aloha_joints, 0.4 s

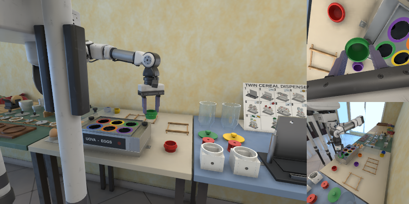R joints -29 107 87 132 75 81 39, 513 -223 165, 0 0 -100, -62 78 0, 51. Torso joints 649. Base. Camera -158 -399 370, 94 23 -23, 24 -97 1
[-0.500, 1.867, 1.518, 2.303, 1.310, 1.407, 0.682, 0.46, 0.649, 0.000, 0.000, 0.000]

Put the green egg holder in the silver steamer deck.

[-0.498, 1.868, 1.519, 2.301, 1.309, 1.408, 0.681, 0.41, 0.649, -0.006, 0.063, -0.002]
